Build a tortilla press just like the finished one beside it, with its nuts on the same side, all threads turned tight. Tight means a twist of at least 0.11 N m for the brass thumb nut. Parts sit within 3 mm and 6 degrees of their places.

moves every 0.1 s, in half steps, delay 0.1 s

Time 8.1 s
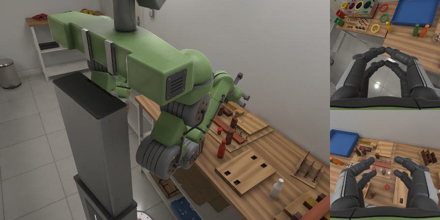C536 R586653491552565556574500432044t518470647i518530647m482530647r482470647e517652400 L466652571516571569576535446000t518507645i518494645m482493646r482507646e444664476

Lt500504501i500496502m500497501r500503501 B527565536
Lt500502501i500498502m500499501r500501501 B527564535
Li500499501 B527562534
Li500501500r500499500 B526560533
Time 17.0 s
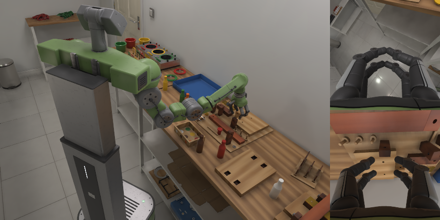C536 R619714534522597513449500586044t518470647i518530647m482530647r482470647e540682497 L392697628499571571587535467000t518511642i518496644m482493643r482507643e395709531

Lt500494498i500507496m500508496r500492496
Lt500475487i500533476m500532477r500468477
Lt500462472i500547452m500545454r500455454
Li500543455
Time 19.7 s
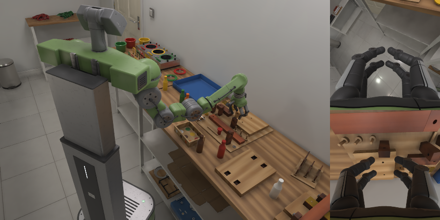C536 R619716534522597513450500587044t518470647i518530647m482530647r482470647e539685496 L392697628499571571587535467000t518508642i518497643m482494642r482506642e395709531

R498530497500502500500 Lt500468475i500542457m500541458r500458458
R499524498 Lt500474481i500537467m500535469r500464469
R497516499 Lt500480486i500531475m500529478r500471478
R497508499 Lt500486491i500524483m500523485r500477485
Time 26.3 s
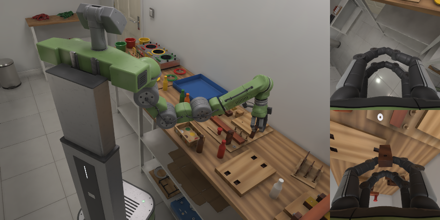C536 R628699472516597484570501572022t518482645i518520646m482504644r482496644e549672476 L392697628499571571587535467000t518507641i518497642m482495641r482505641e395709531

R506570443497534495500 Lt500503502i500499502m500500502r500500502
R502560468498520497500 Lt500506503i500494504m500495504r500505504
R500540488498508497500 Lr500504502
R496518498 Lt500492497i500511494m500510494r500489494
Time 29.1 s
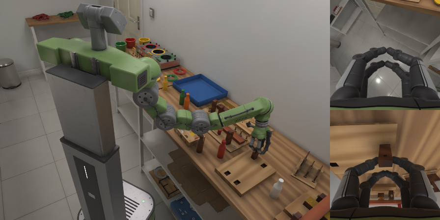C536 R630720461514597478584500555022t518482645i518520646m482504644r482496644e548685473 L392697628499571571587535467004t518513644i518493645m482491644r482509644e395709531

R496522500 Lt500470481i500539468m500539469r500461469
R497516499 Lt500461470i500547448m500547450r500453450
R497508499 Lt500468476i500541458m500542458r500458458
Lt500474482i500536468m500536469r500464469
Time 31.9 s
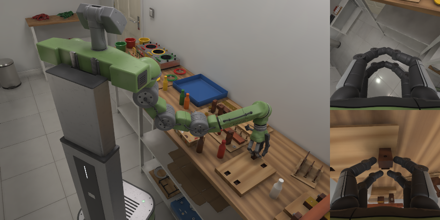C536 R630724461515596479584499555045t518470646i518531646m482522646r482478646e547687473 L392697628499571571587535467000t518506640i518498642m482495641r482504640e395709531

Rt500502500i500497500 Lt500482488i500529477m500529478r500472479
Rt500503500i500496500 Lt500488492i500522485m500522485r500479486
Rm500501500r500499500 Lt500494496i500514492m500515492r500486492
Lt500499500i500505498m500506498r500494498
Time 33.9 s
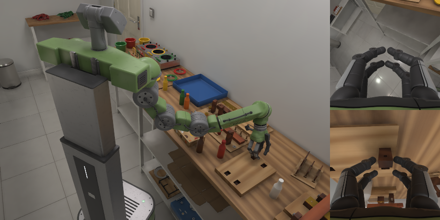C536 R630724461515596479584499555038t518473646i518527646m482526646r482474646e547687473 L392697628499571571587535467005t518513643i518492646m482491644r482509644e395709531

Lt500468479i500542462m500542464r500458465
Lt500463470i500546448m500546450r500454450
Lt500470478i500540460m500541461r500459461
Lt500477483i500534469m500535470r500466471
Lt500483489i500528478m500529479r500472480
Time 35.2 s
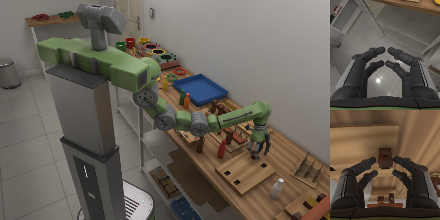C536 R630722461515596479584499555038t518473646i518527646m482526646r482474646e547686473 L392697628498571571587535467000t518511643i518495645m482493643r482507643e395709531

R489442528500498500500 Lt500461470i500548447m500547449r500453450
R483446557r500497500 Lt500468475i500542456m500543457r500457458
R473456591501496502500m500501500 Lt500474481i500537466m500537467r500463468
R467468613499496503500 Lt500480487i500531475m500531476r500470477
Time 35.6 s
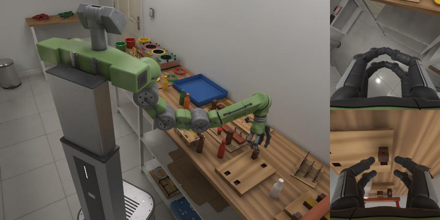C536 R627712469516596479583498556044t518470646i518530647m482530646r482470646e546682478 L392697628498570571587535467000t518506641i518497642m482495641r482504641e395709531

R464476624499496503500 Lt500486491i500524482m500524483r500477484
R463484625501496502500 Lt500492495i500516490m500516490r500485491
R464488624500494500500 Lt500499499i500508496m500508496r500493497
R464490624500494500500 Lt500504502i500498502m500499502r500501502
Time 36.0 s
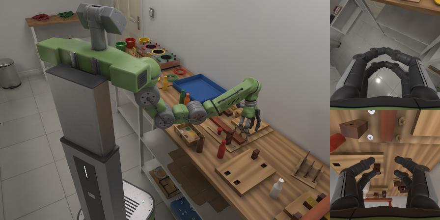C536 R619708499516597479581500559044t518470646i518530647m482530646r482470646e543679491 L392697628498571571587535467000t518508641i518497643m482494642r482505641e395709531

R464492624501496502500 Lt500506503i500494504m500496503r500505503
R463496625501496502500 Li500495503
R463498625502494499500 Lt500491496i500514492m500513492r500487493
R463502625502494499500 Lt500472483i500537470m500536471r500464472
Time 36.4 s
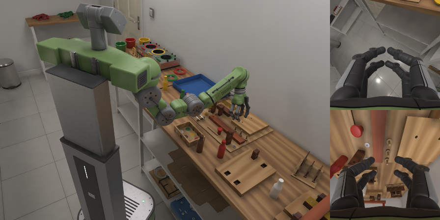C536 R613707523516597479579500561044t518470646i518530647m482530646r482470646e540677504 L392697628498570571587535467004t518513644i518493646m482492644r482509644e395709531

R464504624 Lt500461469i500547447m500546449r500454450
R465508617501496502500 Lt500467475i500542457m500541458r500459458
R468514603501494502500 Lt500474481i500537467m500535469r500465469
R475518583 Lt500480486i500531475m500529478r500471478
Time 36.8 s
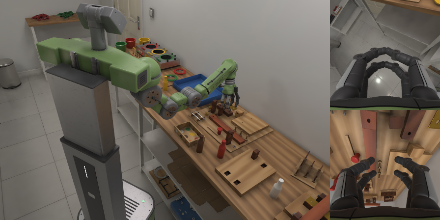C536 R606709549516597479577501564044t518470646i518530647m482530646r482470646e539674518 L392697628498571571587535467000t518506641i518498642m482496640r482504640e395709531

R483520554 Lt500486491i500524483m500523485r500477485
R491518528 Lt500492495i500516490m500516492r500485492
R496510509 Lt500498498i500507496m500508497r500493497
R497500499502498499500 Lt500503501i500497501m500499502r500501502
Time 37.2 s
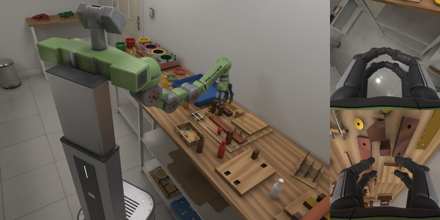C536 R603713560516597480576501565044t518470646i518530647m482530646r482470646e538674522 L392697628499571571587535467000t518508641i518498642m482495641r482505641e395709531

R498498497 Lt500505502i500494503m500495503r500505503
Lr500504503
Lt500491496i500513493m500513493r500487493
Lt500472484i500537471m500536472r500464472
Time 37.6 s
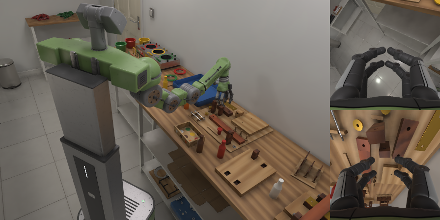C536 R603713560516597480576500566044t518470646i518530647m482530646r482470646e538675522 L392697628499571571587535467000t518511642i518495644m482493643r482507643e395709531

Lt500461470i500547448m500546450r500454449
Lt500468475i500542457m500541458r500458458
Lt500474481i500537467m500535469r500464469
Lt500480486i500531475m500529478r500471477
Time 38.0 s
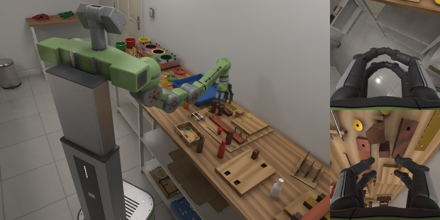C536 R603713560516597480576500566044t518470646i518530647m482530646r482470646e538675522 L392697628499571571587535467000t518507641i518497642m482495641r482505641e395709531

Lt500486491i500524483m500522485r500477485
Lt500492495i500516490m500515492r500484492
Lt500499499i500507497m500507498r500492498
Lt500504502i500498502m500499502r500501502
Lt500506503i500494504m500496504r500505503
Li500495503r500504502
Lt500496498i500506497m500506497r500494497
Lt500476487i500532477m500531478r500469479
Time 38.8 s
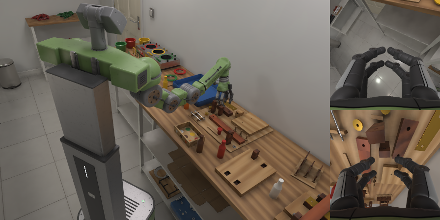C536 R603713560516597480576500566044t518470646i518530647m482530646r482470646e538675522 L392697628499571571587535467005t518513644i518493646m482491645r482509644e395709531

R498510497 Lt500463473i500546454m500546455r500454456
R500524496 Lt500465472i500543452m500545453r500456453
R500532496 Lt500472478i500539462m500539463r500461464
R498532497 Lt500478484i500533471m500533472r500467473
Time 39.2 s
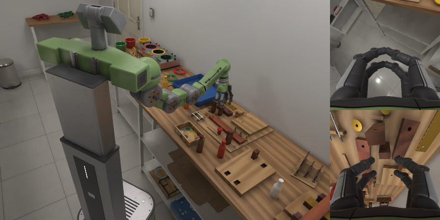C536 R603717560516597480576501566044t518470646i518530647m482530646r482470646e538677522 L392697628499571571587535467000t518506641i518497642m482495641r482504641e395709531

R498528497 Lt500484490i500527480m500527481r500474482
R498520497 Lt500490494i500519487m500519488r500482489
R499510498 Lt500496497i500511494m500511494r500490494
Lt500502501i500502500m500503500r500498500
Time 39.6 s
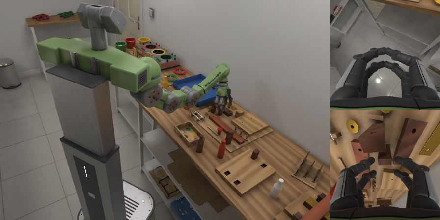C536 R603723559516597480576501566044t518470646i518530647m482530646r482470646e537680521 L392697628499571571587535467000t518508641i518497642m482495642r482505641e395709531

Lt500506503i500494504m500495503r500505503
R496498498t500501500i500498500m500499500r500501500 Lm500496503
Rt500504500i500495500m500495500r500505500 Lt500499500i500501500m500502499r500498500
Lt500479488i500528479m500529480r500471481
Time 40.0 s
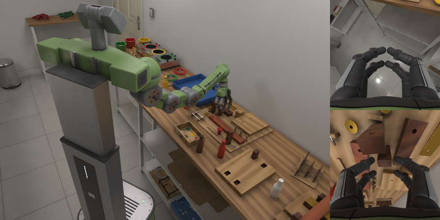C536 R603723560516597480576500566043t518470646i518529647m482530646r482470646e537680521 L392697628499571571587535467004t518513644i518493646m482491644r482509644e395709531

Rt500504500i500495500m500495500r500505500 Lt500465474i500545455m500545457r500455458
Rt500504500i500495500m500495500r500505500 Lt500466472i500543452m500545453r500455453
Rt500504500i500495500m500496500r500504500 Lt500472479i500538464m500539464r500461464
Rt500504500i500495500m500495500r500505500 Lt500478485i500532473m500533474r500467473
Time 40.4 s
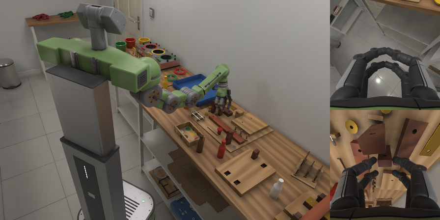C536 R603723560516597480576500566031t518476646i518523647m482523646r482477646e537680521 L392697628499571571587535467000t518506640i518498642m482496641r482504641e395709531

Rt500504500i500495500m500496500r500504500 Lt500484490i500526481m500526482r500474481
Rt500499500i500501500m500496500r500504500 Lt500490494i500518488m500519488r500481488
Ri500501500m500496500r500504500 Lt500496498i500510494m500511494r500489494
Rm500496500r500504500 Lt500502501i500502500m500502500r500497500
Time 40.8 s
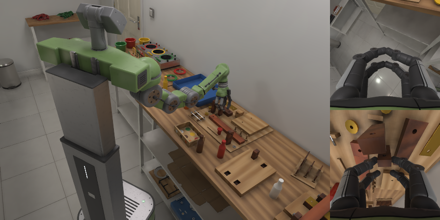C536 R603723560516597480576500566029t518477647i518522647m482519646r482481646e537680521 L392697628499571571587535467000t518507640i518497642m482495641r482505641e395709531

Rm500496500r500504500 Lt500506503i500494504m500495503r500505503
Rm500496500r500504500 Lr500504503
Rm500495500r500505500 Lt500500501i500501500m500502499r500498499
Lt500479489i500528480m500529481r500471481
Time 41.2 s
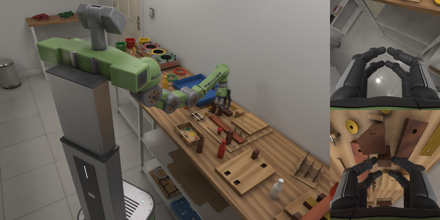C536 R603723560516597480576500566030t518476646i518522647m482513646r482487646e537680521 L392697628499571571587535467004t518513643i518493645m482491644r482509644e395709531

Rm500495500r500505500 Lt500464475i500545456m500545459r500455458
Rm500495500r500505500 Lt500466472i500543453m500545454r500455453
Rm500495500r500505500 Lt500472478i500538463m500539464r500461463
Rm500495500r500505500 Lt500478484i500532473m500532474r500466473
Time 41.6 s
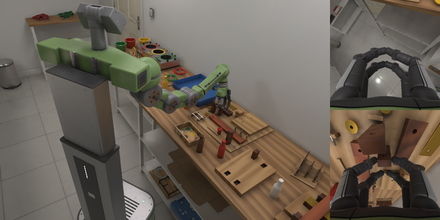C536 R603723559516597480576500566030t518476646i518522647m482508647r482492647e537680521 L392697628499571571587535467000t518506640i518497642m482496641r482505641e395709531

Rt500514495i500479492m500482490r500518490 Lt500484489i500526480m500526481r500473480
Rt500501500i500498500m500498500r500502500 Lt500490494i500518488m500518489r500481488
Rt500506498i500490497m500489495r500511495 Lt500496498i500510495m500511495r500489494
Rt500525489i500465482m500466477r500534477 Lt500502501i500502500m500502500r500497499
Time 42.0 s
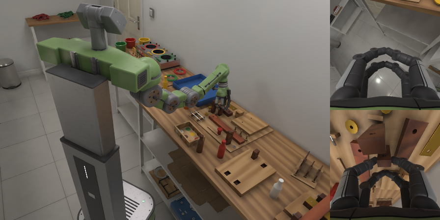C536 R603723559516597480576500566027t518477646i518520647m482506647r482494647e537680521 L392697628499571571587535467000t518507641i518497642m482495641r482505642e395709531

Rt500540476i500448460m500451452r500549452 Lt500506503i500494504m500495503r500504503
Rt500544470i500445451m500448442r500552442
Ri500445451m500448443r500552443 Lt500499500i500501500m500502499r500497499
Rt500542472m500449444r500551444 Lt500479488i500528480m500528481r500471480
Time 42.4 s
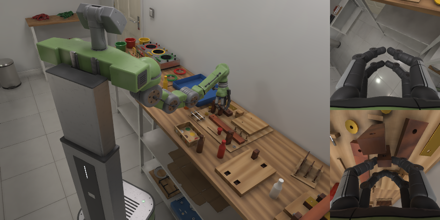C536 R603723559516597480576500566022t518480645i518519646m482504645r482496645e537680521 L392697628499571571587535467004t518513643i518493645m482492644r482509644e395709531

Ri500444451 Lt500465474i500545456m500545458r500455457
Rt500541473 Lt500466473i500543453m500545454r500455453
Lt500472479i500538464m500539464r500461464
Lt500479485i500532473m500533474r500467473
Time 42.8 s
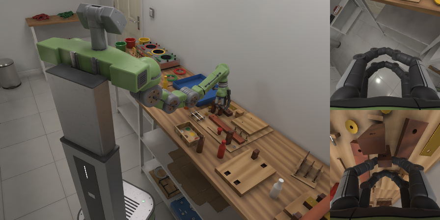C536 R603723559516597480576500566022t518481645i518519646m482504645r482496645e537680521 L392697628499571571587535467000t518508641i518497642m482495641r482506642e395709531

Lt500485490i500526481m500526481r500474481
Lt500490494i500518488m500518488r500481488
Lt500496498i500510494m500511494r500489494
Lt500501501i500501500m500502500r500497499
Lt500506503i500494504m500495503r500504503
Lr500504503
Lm500497502
Lt500484493i500522486m500522487r500478487
Lt500467479i500543462m500542465r500458464
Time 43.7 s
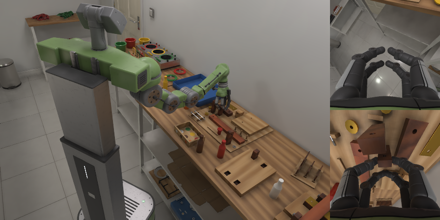C536 R603723559516597480576500566022t518481645i518519646m482504645r482496645e537680521 L392697628499571571587535467000t518510642i518496644m482494643r482506643e395709531

Lt500463470i500546448m500546450r500454449
Lt500470477i500540460m500541461r500459460
Lt500476482i500535469m500534471r500465470
Lt500483489i500529478m500528480r500471479
Lt500489492i500521485m500520486r500479486
Lt500495496i500513492m500513493r500486492
Lt500500499i500504498m500505498r500495498
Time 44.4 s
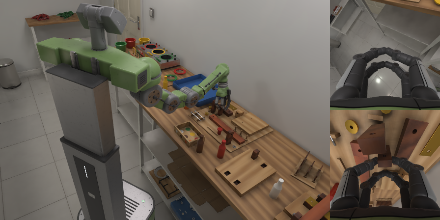C536 R603723559516597480576500566022t518481645i518519646m482504645r482496645e537680521 L392697628499571571587535467000t518509640i518497642m482495641r482506642e395709531

Lt500505503i500495504m500496503r500504503
Lt500505503i500494504m500495503r500504503
hold
Lt500485493i500521487m500522488r500478487
Lt500468479i500542462m500542465r500458464
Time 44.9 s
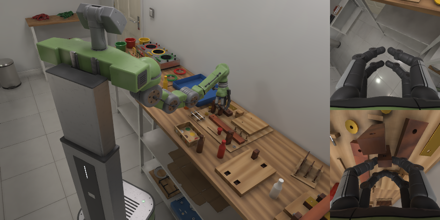C536 R603723560516597480576500566022t518481645i518519646m482504645r482496645e537680521 L392697628499571571587535467000t518510642i518496644m482494643r482506643e395709531

Lt500463470i500545448m500546450r500454450
Lt500470477i500540460m500541460r500459460
Lt500476483i500534470m500535471r500465470
Lt500483489i500528478m500528480r500471479
Lt500489493i500521486m500521487r500479486
Lt500494497i500513492m500513493r500486492
Lt500500501i500505498m500505498r500495498
R498486497 Lt500506503i500495503m500496503r500503503
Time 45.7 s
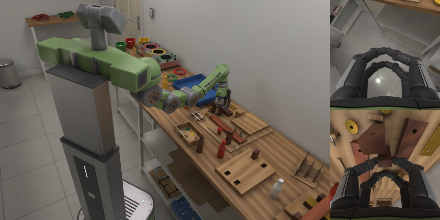C536 R603723559516597480576500566022t518481645i518519646m482504645r482496645e537680521 L392697628499571571587535467000t518508641i518497642m482495641r482506642e395709531

R499462494 Li500494504m500495503r500504503
R504434479 Li500495503
R514414450502502499500 Lt500486493i500519488m500520489r500480488
R524410418 Lt500469480i500541464m500541467r500459466
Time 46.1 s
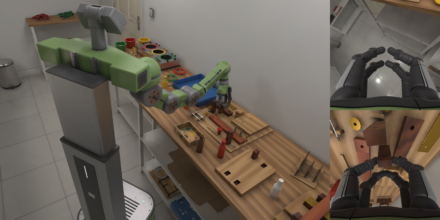C536 R604713557517597481576500566022t518481645i518519646m482504645r482496645e538675519 L392697628499571571587535467004t518513643i518492646m482491644r482509644e395709531

R530424394500504500500 Lt500463470i500546447m500547449r500454449
R535440379498506501500 Lt500470477i500540459m500541459r500459459
R538456373 Lt500476482i500535468m500535469r500464469
R538466373498504501500 Lt500482488i500529477m500529478r500471478
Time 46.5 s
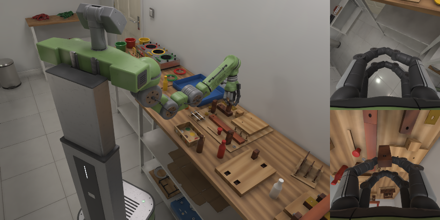C536 R611699534517597481578499563022t518481645i518519646m482504645r482496645e542669507 L392697628499571571587535467000t518506640i518497642m482496641r482504641e395709531

R539474370498506501500 Lt500488493i500522485m500522486r500478486
R539482370 Lt500494497i500514492m500514492r500486492
R538490368499504498500 Lt500501500i500506497m500506497r500494497
R538494368499506498500 Lt500506503i500497503m500497503r500503503
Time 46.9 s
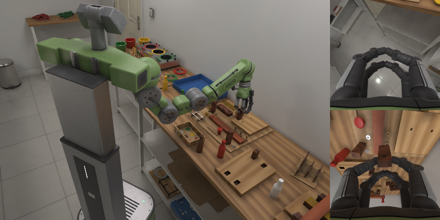C536 R621694503516597480580499561022t518481645i518519646m482504645r482496645e546668493 L392697628499571571587535467000t518508641i518497643m482495642r482505642e395709531

R538500368 Lt500506503i500495504m500496503r500504503
R539506370498504501500t500540474i500444450 Li500495503
R539516370499506498500 Lt500486493i500519488m500519488r500480488
R538526373499506498500 Lt500469480i500540465m500540467r500460467
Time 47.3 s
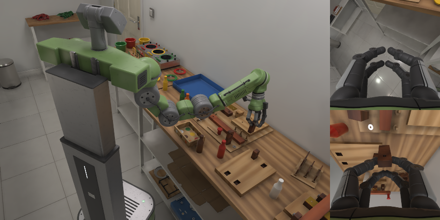C536 R630696475514597480582500557022t518481645i518519646m482504645r482496645e552670480 L392697628499571571587535467000t518510642i518496644m482494643r482506643e395709531

R536536376499504498500 Lt500463470i500546448m500546450r500454450
R532548390499504498500 Lt500470477i500540459m500541460r500459460
R524562411 Lt500476483i500535469m500535470r500465470
R515562440 Lt500482488i500529477m500529478r500471478
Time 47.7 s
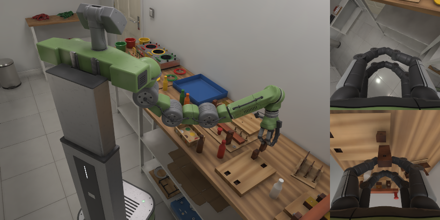C536 R637705453513597479584500555022t518481645i518519646m482504645r482496645e557674468 L392697628499570571587535467000t518506640i518498642m482496641r482504641e395709531

R508552470 Lt500488493i500522485m500522486r500478486
R502534492 Lt500494496i500514491m500514492r500486492
Lt500499500i500506498m500506498r500494498
Lt500505503i500496503m500497503r500503503
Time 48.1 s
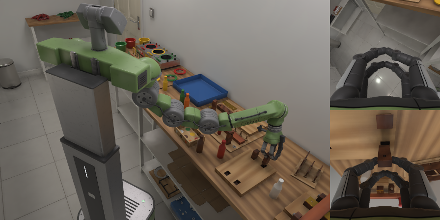C536 R639715447514597479584500555022t518481645i518519646m482504645r482496645e556677466 L392697628499571571587535467000t518508640i518497642m482495641r482505641e395709531

Lt500506503i500494504m500495503r500504503
R497498499
Lt500487493i500519488m500519488r500481488
Lt500469480i500541465m500541467r500460467
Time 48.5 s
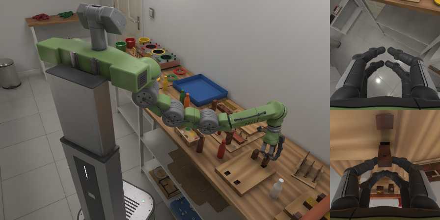C536 R639715447514597479583500555022t518481645i518519646m482504645r482496645e556678466 L392697628499570571587535467005t518513643i518493646m482491644r482508644e395709531

Lt500462470i500546447m500547450r500454450
Lt500470477i500540459m500541460r500459460
Lt500476483i500535468m500535470r500464469
Lt500483488i500529476m500528478r500471478
Lt500489492i500522484m500521485r500478485
Lt500494496i500514491m500514492r500485491
Lt500500501i500506498m500506498r500494498
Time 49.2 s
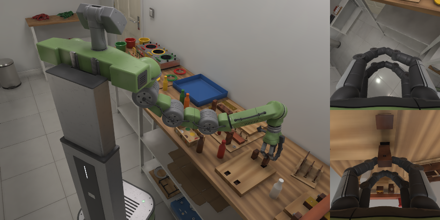C536 R639715447514597479583500555022t518481645i518519646m482504645r482496645e556678466 L392697628499571571587535467000t518507640i518497642m482495641r482505641e395709531

Lt500505504i500496504m500497503r500503503
Lt500506503i500494504m500495503r500504503
hold
R497502499502502499500 Lt500483491i500523484m500524485r500476485
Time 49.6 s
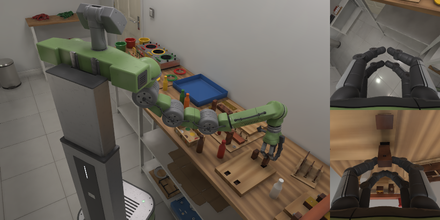C536 R639715447514597479583500555022t518481645i518519646m482504645r482496645e556678466 L392697628499571571587535467005t518513643i518492646m482491644r482509644e395709531

R496510500 Lt500466477i500544459m500543462r500457462
R496514500503502498500 Lt500464471i500545449m500546451r500454451
R497514499 Lt500471478i500539461m500540462r500460462
R497514499 Lt500478484i500534470m500534472r500466471
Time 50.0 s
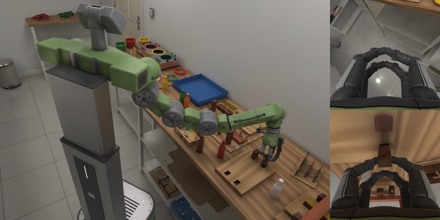C536 R639718448515597480584498554022t518481645i518519646m482504645r482496645e556679466 L392697628499571571587535467000t518505640i518497642m482496641r482504641e395709531

R497518499 Lt500484489i500528478m500527480r500472479
R497520499 Lt500490493i500521486m500520487r500480486
R496524500 Lt500496498i500513493m500512494r500487493
R496518500 Lt500501501i500504499m500504499r500496499
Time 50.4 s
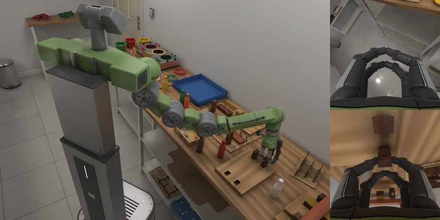C536 R639723448515597480584498554022t518481645i518519646m482504645r482496645e555682466 L392697628499571571587535467000t518507640i518497642m482495641r482505641e395709531

R497508499 Lt500506504i500494504m500495504r500505504
Lr500504503
Lm500497502
Rt500540475i500444449 Lt500483491i500524484m500525484r500475484
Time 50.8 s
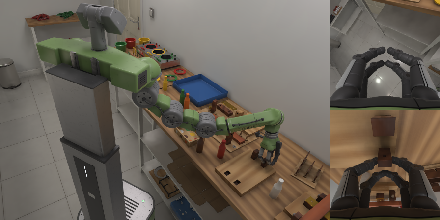C536 R639724448515597480584498554022t518481645i518519646m482504645r482496645e555682466 L392697628499571571587535467004t518513644i518493646m482491644r482509644e395709531

Lt500466476i500544459m500544461r500456461
Lt500463470i500545449m500546450r500454450
Lt500471477i500539461m500540461r500460461
Lt500477483i500534470m500534471r500466471
Lt500483489i500528479m500527480r500472480
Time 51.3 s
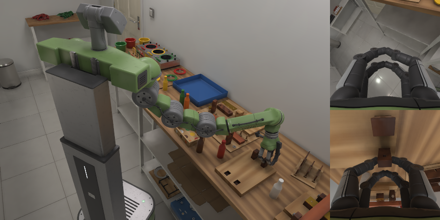C536 R639724448515597480584498554022t518481645i518519646m482504645r482496645e555682466 L392697628499571571587535467000t518508640i518497642m482495641r482505642e395709531

Lt500490493i500520486m500520487r500480487
Lt500495497i500513493m500513493r500487493
Lt500501501i500504499m500504499r500496499
Lt500506503i500494504m500495503r500505503
hold
Lt500502501i500498501m500499501r500501501
Rt500537478i500447455m500451451r500549451 Lt500481490i500526482m500526483r500473483
